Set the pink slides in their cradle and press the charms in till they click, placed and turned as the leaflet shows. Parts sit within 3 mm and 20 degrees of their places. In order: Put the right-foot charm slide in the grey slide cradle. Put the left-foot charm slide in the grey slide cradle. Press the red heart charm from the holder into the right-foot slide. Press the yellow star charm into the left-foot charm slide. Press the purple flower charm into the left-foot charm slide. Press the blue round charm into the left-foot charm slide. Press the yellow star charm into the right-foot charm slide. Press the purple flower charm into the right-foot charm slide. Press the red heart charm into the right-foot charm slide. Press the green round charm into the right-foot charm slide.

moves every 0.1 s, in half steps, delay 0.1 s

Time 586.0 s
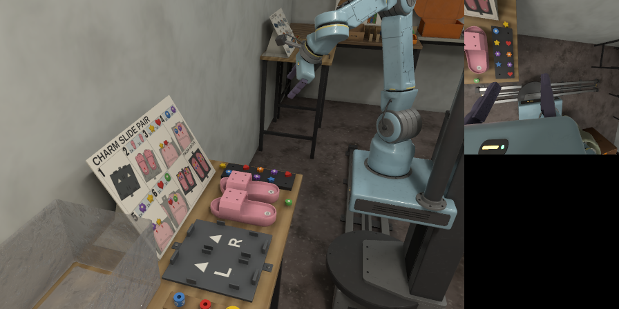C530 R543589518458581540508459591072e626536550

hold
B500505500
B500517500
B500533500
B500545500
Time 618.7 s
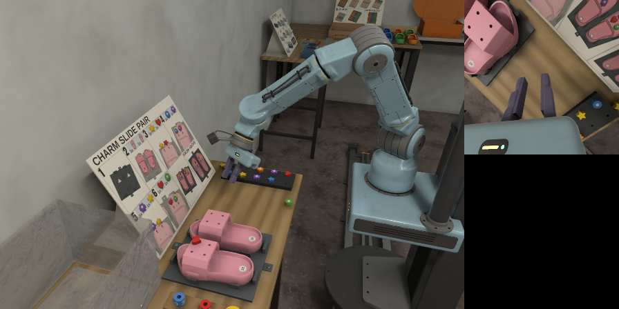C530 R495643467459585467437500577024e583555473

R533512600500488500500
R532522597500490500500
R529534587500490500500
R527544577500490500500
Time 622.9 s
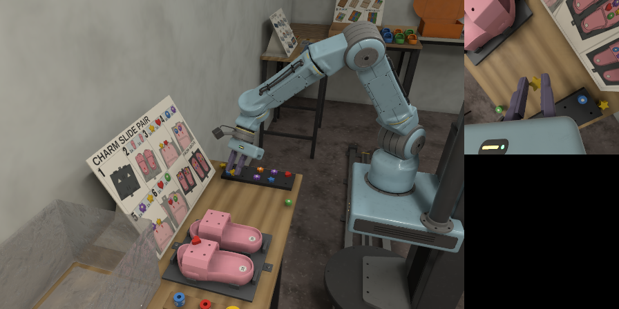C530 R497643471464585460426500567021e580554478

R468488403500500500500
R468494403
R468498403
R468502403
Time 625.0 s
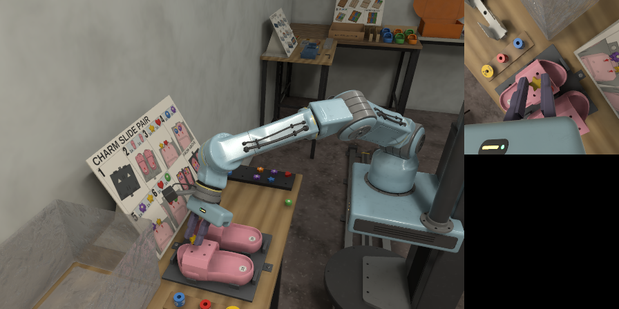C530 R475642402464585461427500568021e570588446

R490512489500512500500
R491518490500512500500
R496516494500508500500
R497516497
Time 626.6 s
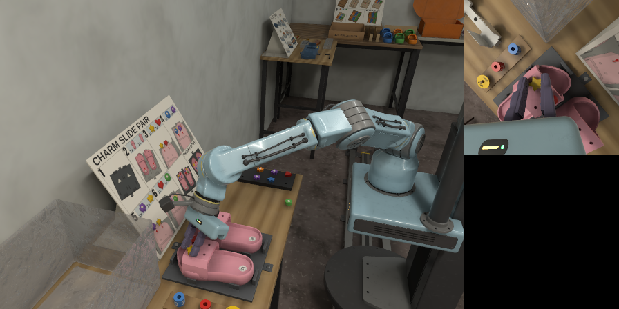C530 R473648399461585464432500574021e569593444

hold
hold
R500504500501500498510
R500504500501500498504
hold
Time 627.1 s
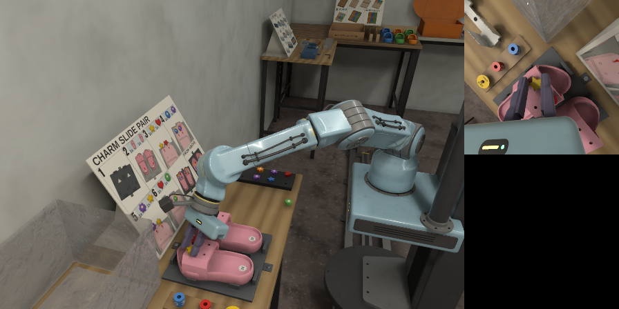C530 R473648399461585464432500574022e569593444

R500500500502500501500
R500498500
R499488502
R500478504
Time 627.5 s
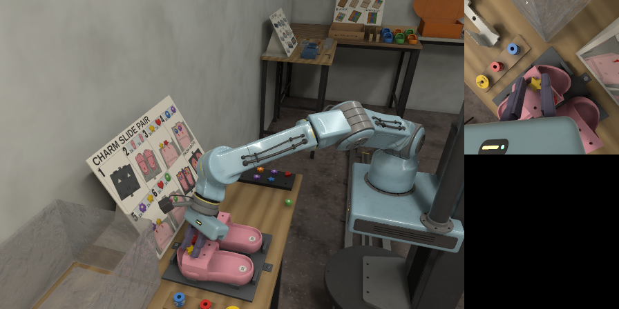C530 R473648399461585464432500574025e569593444

R507478518500502500500
R517484536500506500500
R530488561500510500500
R541496581500512500500
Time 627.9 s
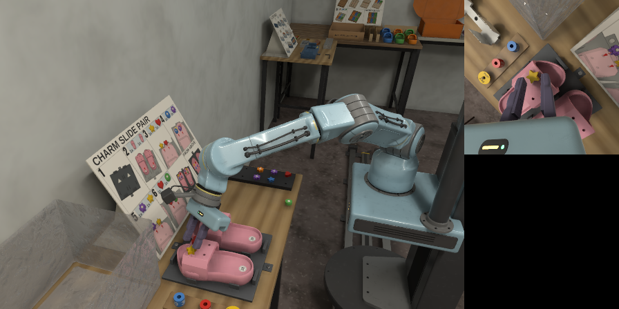C530 R474644404460585465434500575025e571588444

R549498593501512498500
R550500596501514498500
R549500598501514498500
R547500597503514499500
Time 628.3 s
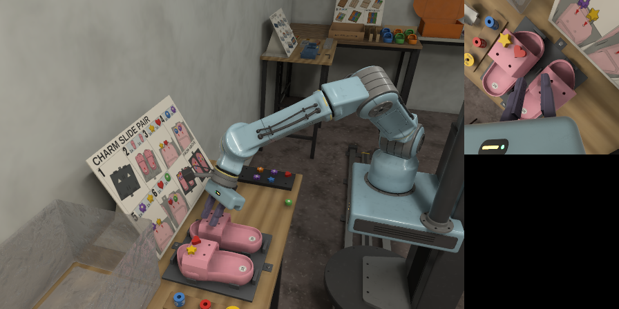C530 R484643423458585469441500581025e581572449

R546500599503514499500
R549500598501514498500
R549500598501514498500
R548498595501514498500e527460538
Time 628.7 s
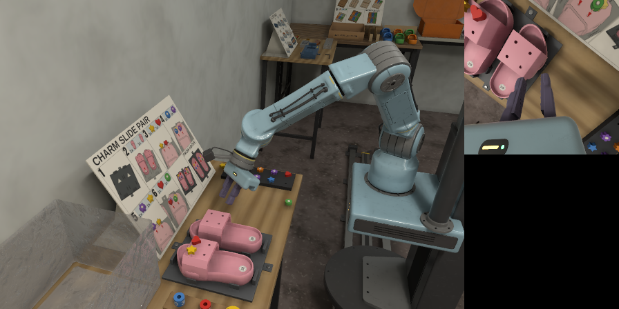C530 R494644445455586474450500586025e588560457

R549498598501516498500e527462538
R547500597503514499500
R547500597503514499500
R548502595500514500500
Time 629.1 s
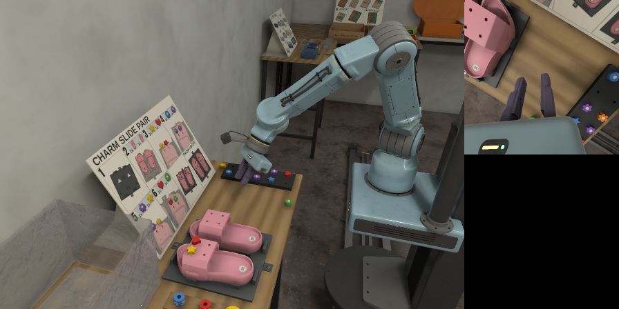C530 R504643463454586479458500591025e593551467

R548510595500514500500
R546520594501514498500
R541532586501514498500e491494531
R537542575501512498500e481504518
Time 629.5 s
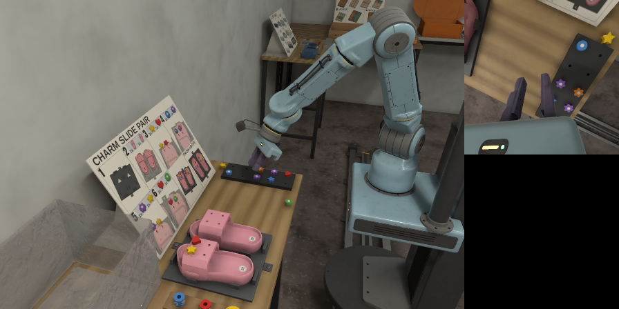C530 R515646487452586484469500595025e596545478

R526540551501508498500
R515530531500506500500
R507520514
R503510503
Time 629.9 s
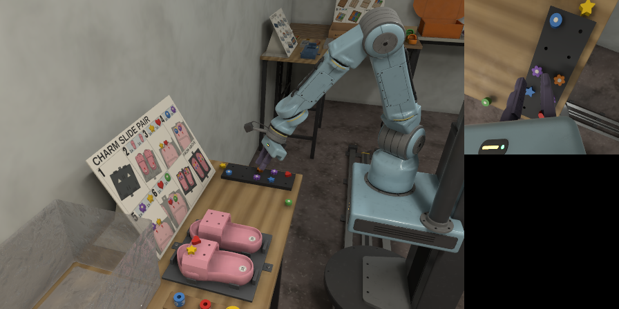C530 R521654499451586488476500597025e591547481

R500504500
hold
hold
hold
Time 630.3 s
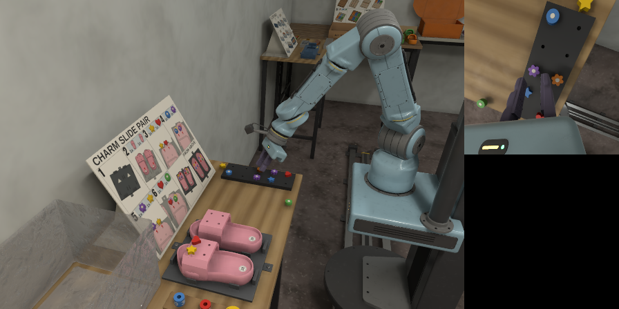C530 R521655500451587488476500597025e590548481

R495520496500504500500
R490538493500506500500
R488540493
R489528495500502500500
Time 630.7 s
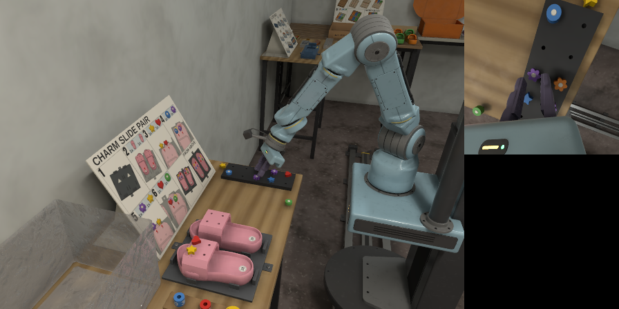C530 R520660498451587489479500598025e587550478

R493516495
R498506495
hold
hold
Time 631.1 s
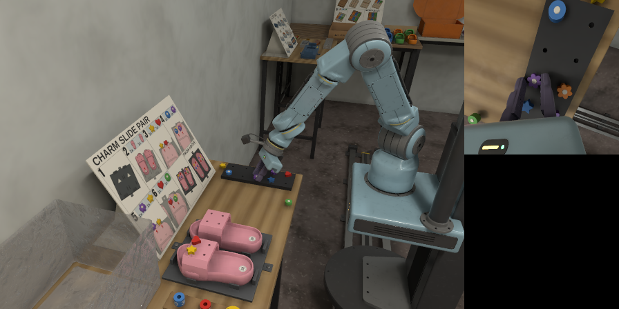C530 R519663497451587489479500598025e583554475

hold
R500500500500500500475
hold
hold
hold
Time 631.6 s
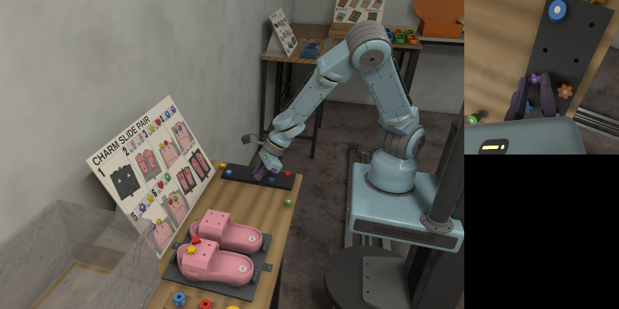C530 R519663497451587489479500598021e583554475

hold
hold
R500494500
R500482500
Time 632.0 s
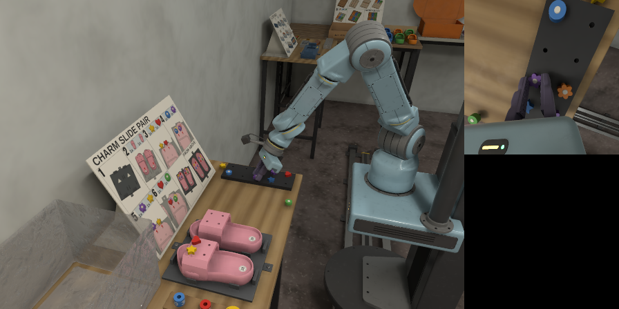C530 R519663497451587489479500598020e583554475

R497472492
R492466479
R485460459
R479452438e539482491
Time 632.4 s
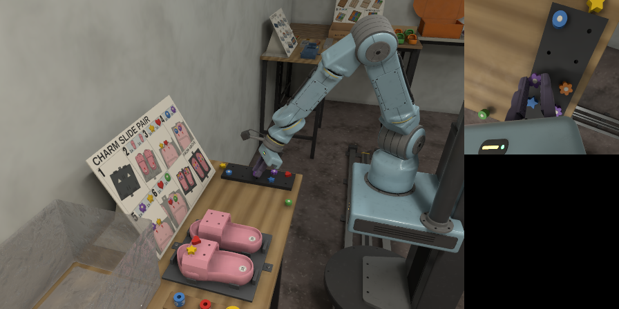C530 R518658495451587489479500598020e588550478

R475450423e536490472
R473454418e531500455
R469456412
R468464405
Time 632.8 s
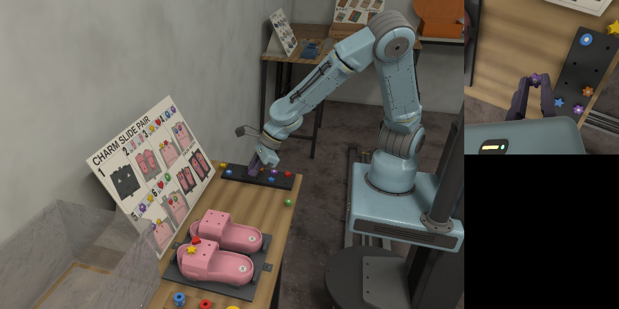C530 R513648480451586489479500598020e595548473

R466474402
R465484401
R465492401
R465498400
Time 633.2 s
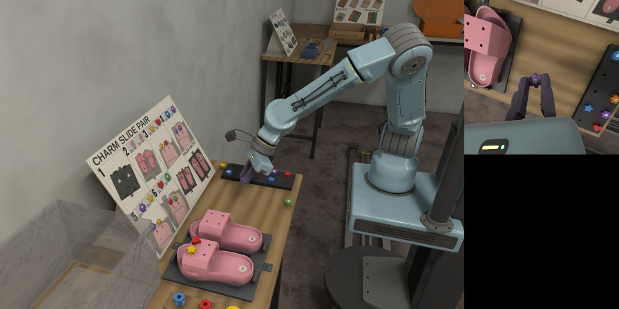C530 R506641459451586490479500598020e599554458

R465500400500500500500
R467502400
R465502400
R465502401
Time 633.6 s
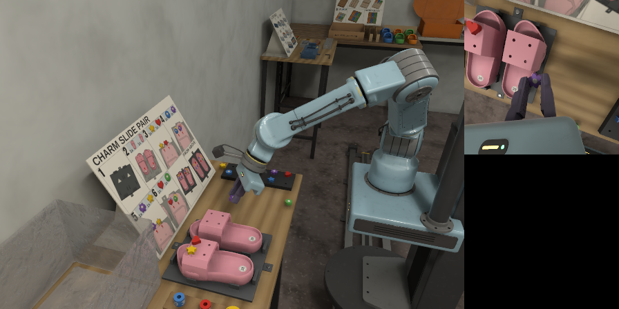C530 R498641437451587490480500598020e598565444

R466502404498500499500
R469502408
R472502420
R480506445
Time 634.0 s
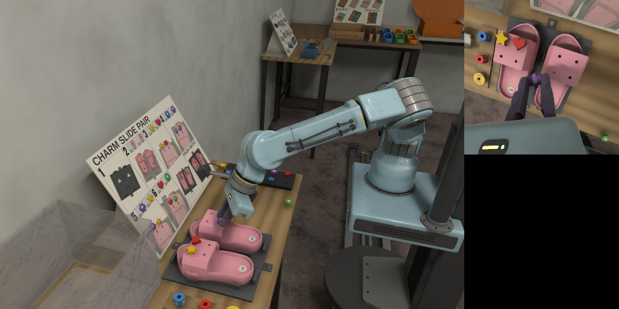C530 R491641415451587490480500598020e594578434

R488508468
R495506487
R497504497
R499502502
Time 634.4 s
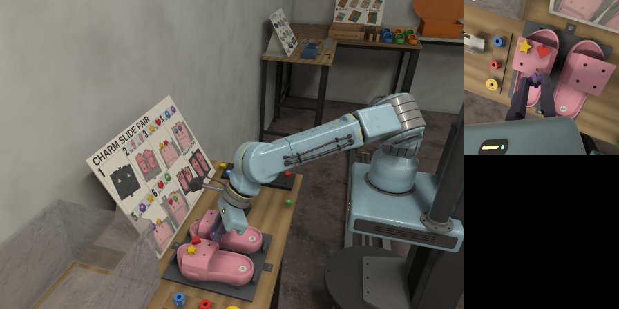C530 R488642407451587490480500598020e591584432

hold
hold
hold
hold
R490504498
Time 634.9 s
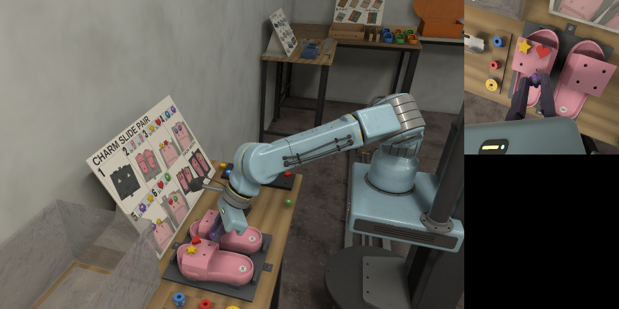C530 R488643407451587489480500598020e590584432

R481508498
R483514499
R492514499498498499500
R497514501
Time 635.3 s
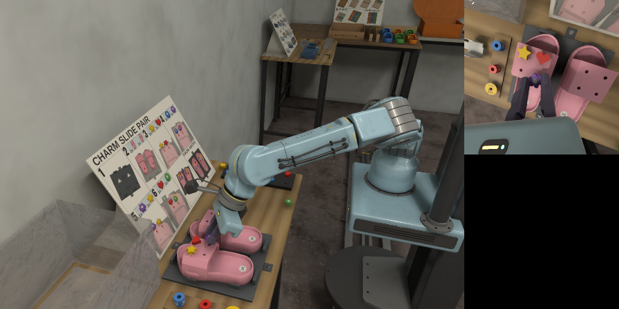C530 R485644407451587490480500598020e588586432

R499512502500500500500
R500512500
R500516500
R500518500
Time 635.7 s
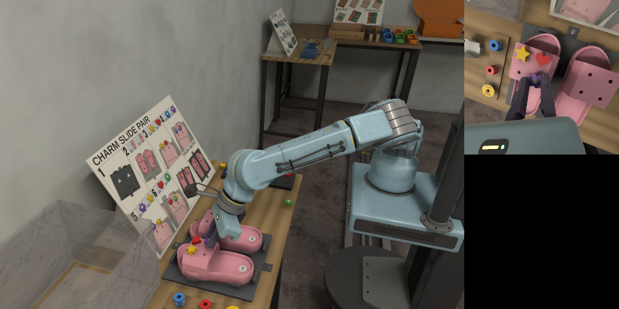C530 R485647407451587489479501598020e587587432

R500522500
R500524500
R500522500
R500512500
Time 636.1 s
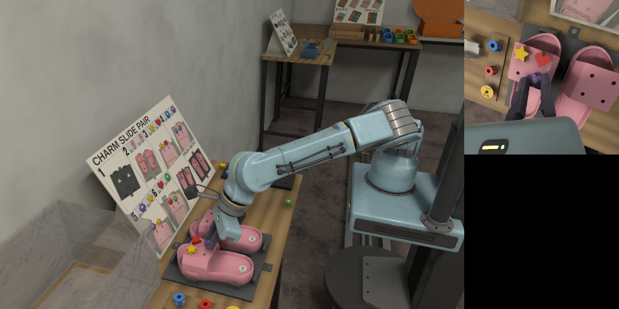C530 R485648407450586488479502598020e587587432

R500500500
R500498500
hold
hold
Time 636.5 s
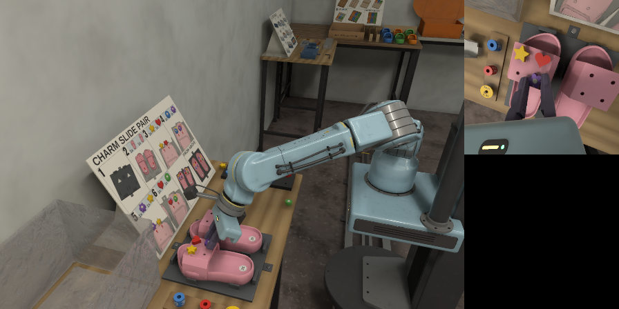C530 R485648407451587489479501598020e587587432

hold
R500498500500500500510
R500498500500500500504
hold
R500500500
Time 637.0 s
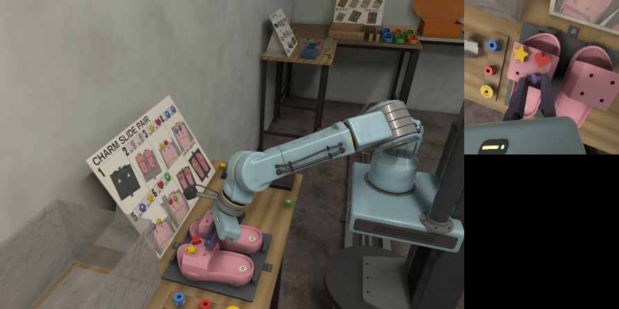C530 R485648407451587489479501598026e587587432

R500500500
R499490502
R499478506
R502476521
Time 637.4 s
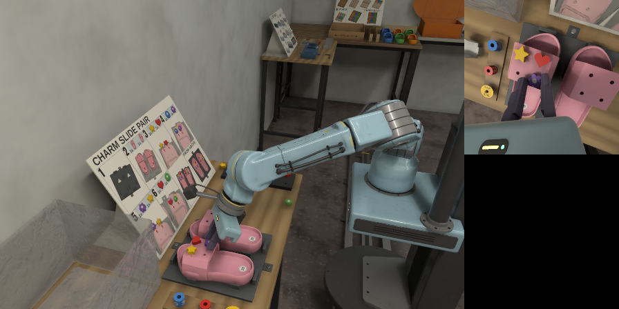C530 R485647407451587489479501598024e587587432

R506482542
R511490570
R514496592499500502500
R517500606
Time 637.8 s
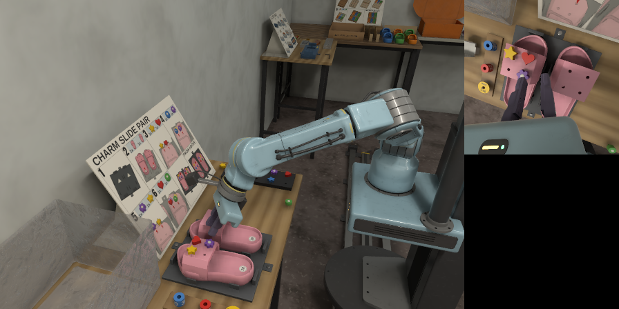C530 R485643413451587489479501598024e589580435

R518500608501502503500
R516500608
R515498605
R515498609
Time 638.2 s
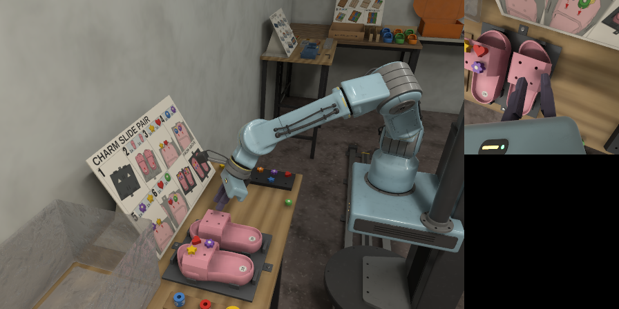C530 R489643439450586489480500598024e590569445

R518500608
R516500608499502502500
R516498608e491468560
R516498608e491472560
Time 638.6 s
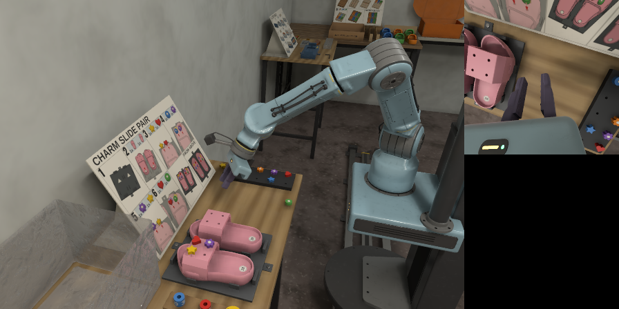C530 R493643463449586489480500598024e588559459

R516502608
R514512607
R515524600501502503500
R515536596
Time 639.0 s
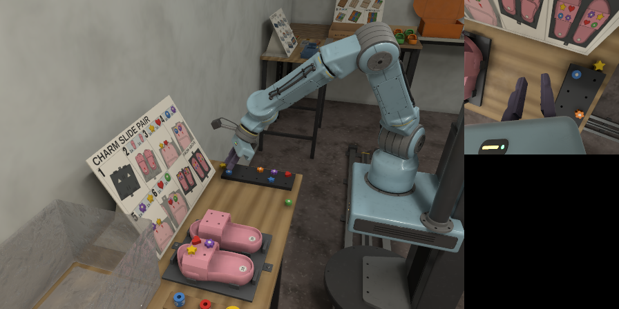C530 R496644486449585489480501598024e585553472

R513542584
R508540560
R506532536
R504520515
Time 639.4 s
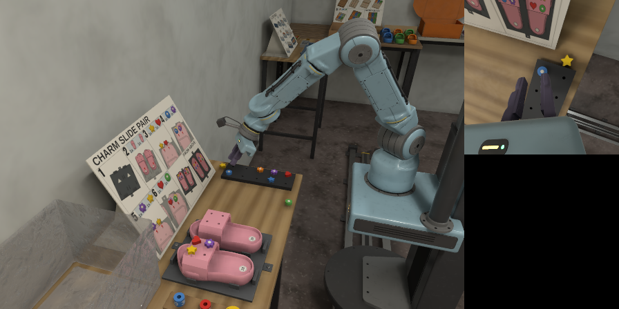C530 R498652504448585490481500598024e579554483

R501508503
R500502500
R498502499
hold
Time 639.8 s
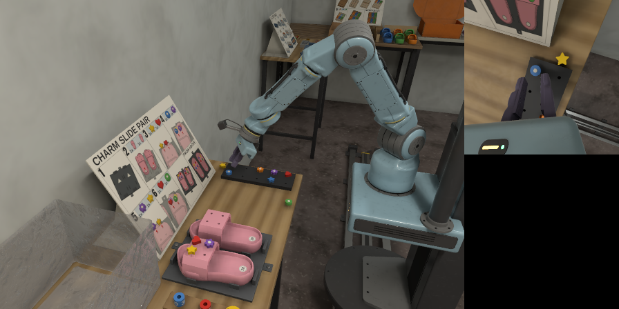C530 R499655506448585490481500598024e577555485

hold
hold
R492518499500502500503
R485534495
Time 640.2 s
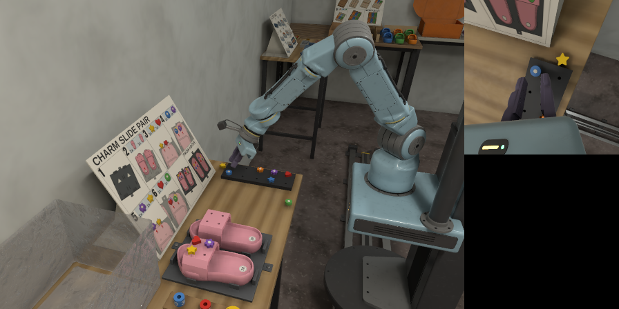C530 R499655506448585490481500598024e577555484

R483538495e471528487
R486528496
R492516494
hold
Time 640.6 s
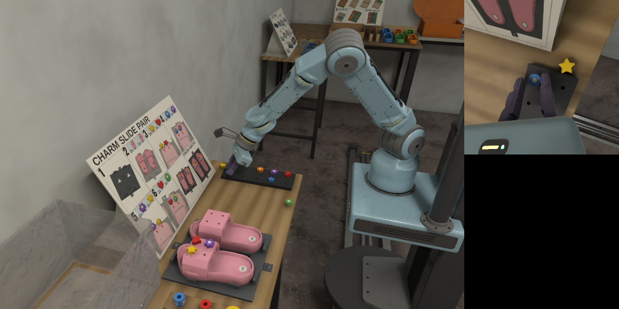C530 R496662505448585491482500598027e571560482

R500500496
hold
hold
hold
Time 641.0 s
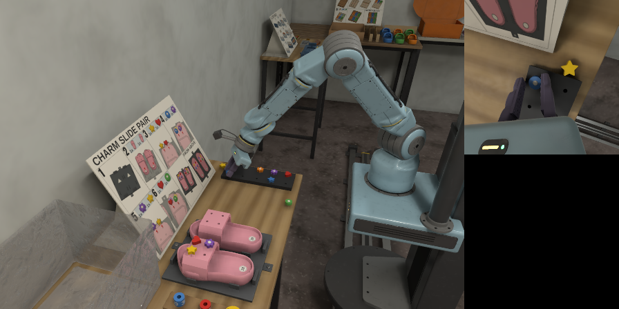C530 R495663504448585491482500598027e571561482

R500500500500500500473
hold
hold
hold
hold
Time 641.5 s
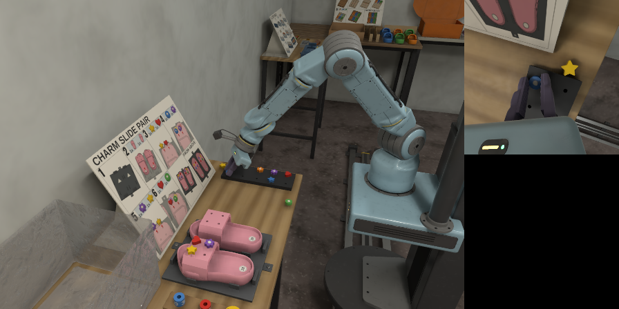C530 R495663504448585491482500598020e571561482

hold
R500492500
R500482500
R499472493
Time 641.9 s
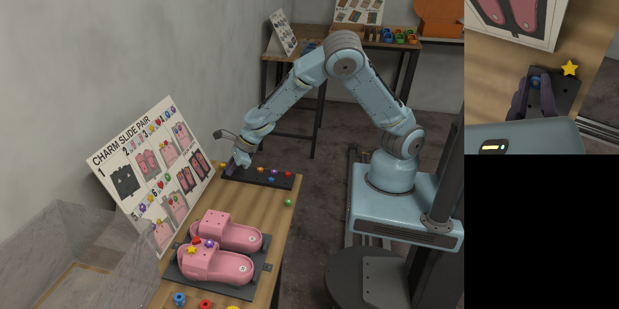C530 R495662504448585491482500598019e571560482

R496468479
R495460456
R494452434
R492450418
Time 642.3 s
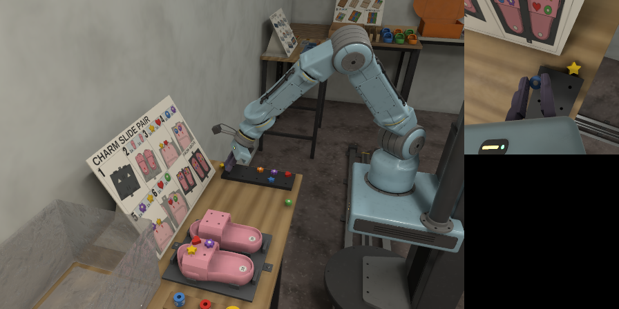C530 R494655499448585491482500598019e576557480

R489450410
R490456404500498500500e535504435
R491464402
R490476399
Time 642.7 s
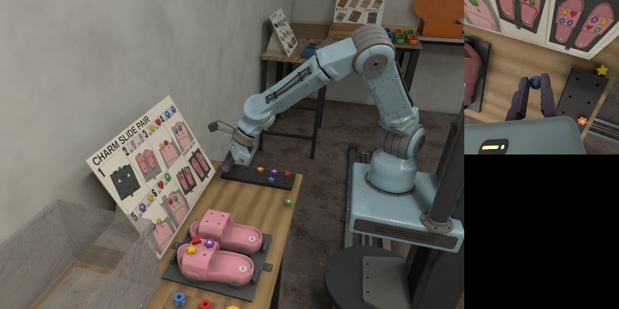C530 R493645483448585490482500598019e584556469

R488484399500500500500
R489492397
R489498397
R489502395500498500500
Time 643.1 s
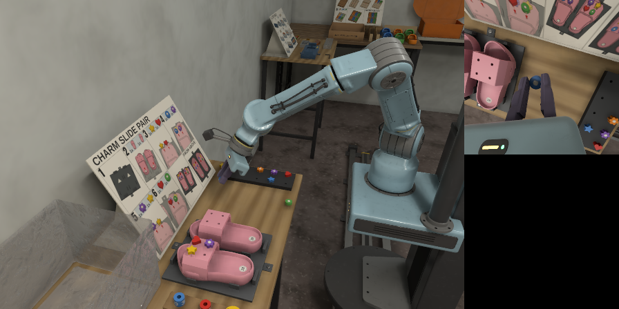C530 R490640458448585490481500598019e589561455

R489502395
R490500399
R489500397
R489502397500498500500
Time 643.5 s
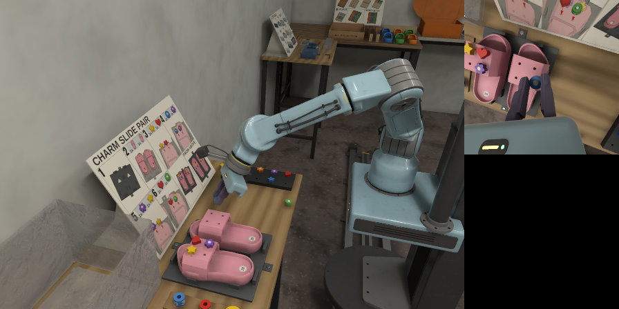C530 R488640435448585490481500598019e591570443

R489502397
R490500399
R490500404
R493504422
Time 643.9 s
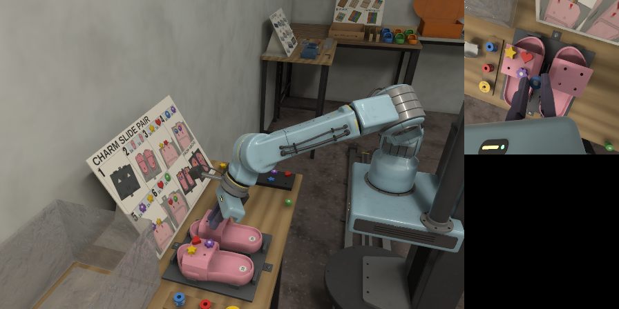C530 R486640412448585490480500598019e590581434

R495508447
R497508472
R498506490
hold
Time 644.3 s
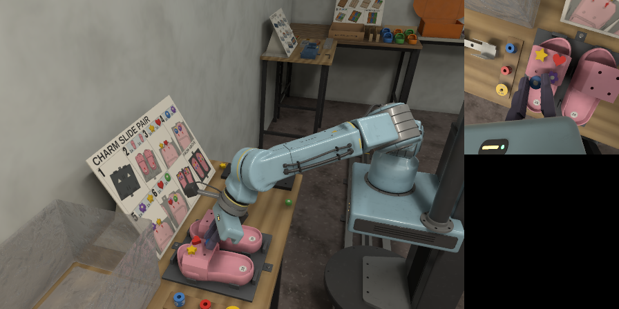C530 R485641399448585490480500598019e588589430

hold
R500500500
hold
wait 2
R490506498
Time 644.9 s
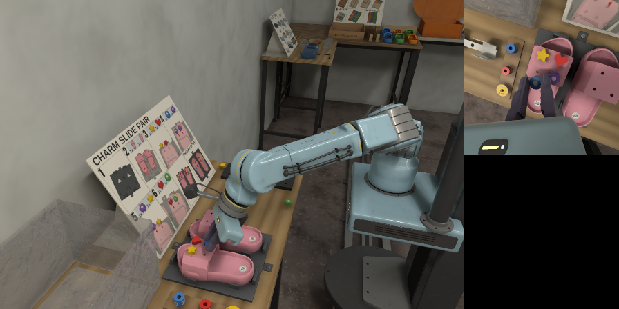C530 R485642399448585489480500598019e588589430

R480512496
R481516498
R492514499
R498514499
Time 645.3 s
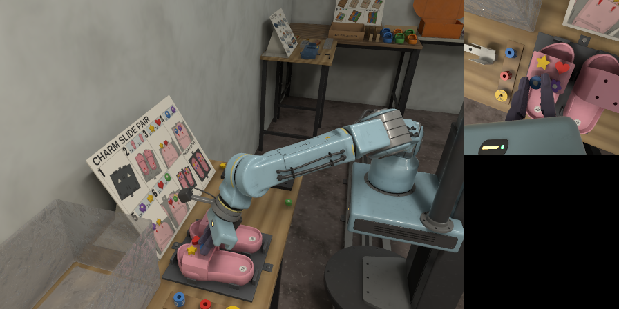C530 R482644399448585490480500598019e585592431

R498514499
R500512500
R500514500
R500518500
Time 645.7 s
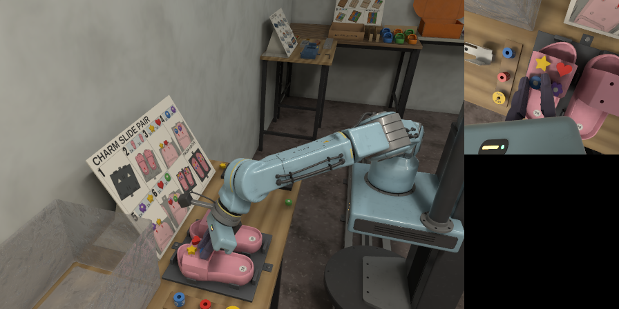C530 R482647399448585490480500598019e584593430

R500522500
R500526500501500498500
R500524500
R500512500
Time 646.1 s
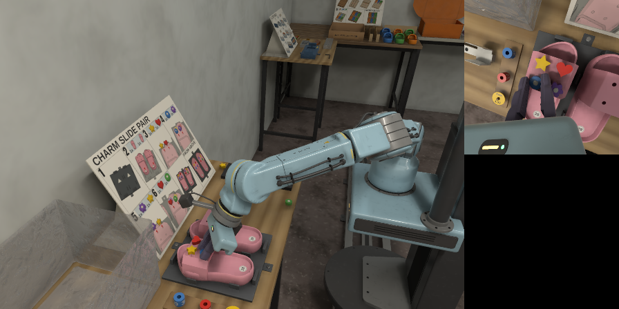C530 R482648399447584488480501598019e585593430

R497502501
R497500501
hold
R500500500
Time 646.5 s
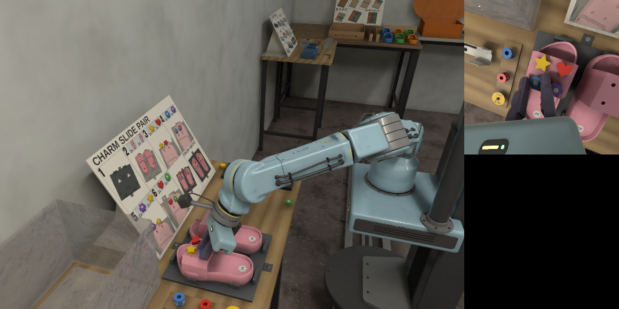C530 R481648399448585489480500598019e584594430

hold
R500500500500500500510
R500500500500500500504
hold
hold
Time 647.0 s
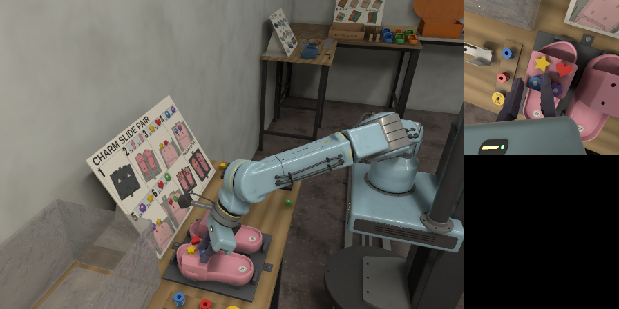C530 R481648399448585489480500598027e584594430

R500498500
R499488502
R499478506
R502476521
